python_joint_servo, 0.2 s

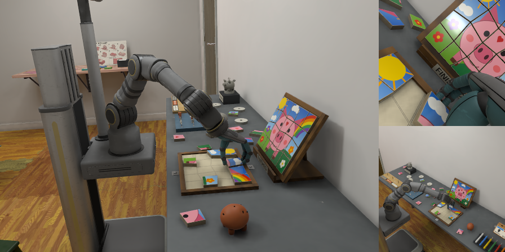R joints 46 35 -14 76 47 58 -78, 439 -374 25, 0 2 -100, 100 3 0, 42, tips 13 10 105, 20 65 105, 5 64 106. Torso joints 349. Base. Camera 259 -1147 420, 6 94 -33, 100 -8 -5
arm.servo_j([0.797, 0.609, -0.241, 1.319, 0.820, 1.014, -1.368])
arm.gripper.move(0.042)
arm.move_thumb(0.013, 0.010, 0.105)
arm.move_index(0.020, 0.065, 0.105)
arm.move_middle(0.005, 0.064, 0.106)
torso.move(0.349)
base.move(0.000, 0.000, 0.000)

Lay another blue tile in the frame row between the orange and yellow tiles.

arm.servo_j([0.798, 0.610, -0.240, 1.321, 0.821, 1.012, -1.371])
arm.gripper.move(0.028)
arm.move_thumb(0.013, 0.011, 0.105)
